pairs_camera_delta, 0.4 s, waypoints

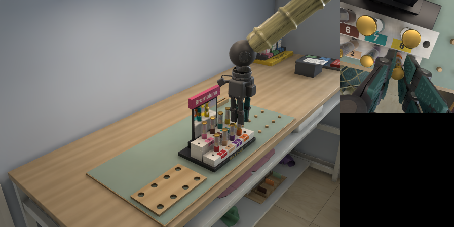R 247 12 1165, 5 90 44, 69 -35 64, 15. Base. Camera 1519, -5 -90 -44

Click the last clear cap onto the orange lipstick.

position x=-2 y=+1 z=+4 rotation rx=-0.3 ry=+0.0 rz=+0.2 grip=-15 | base forward=+0 left=+0 turn_left=+0.0
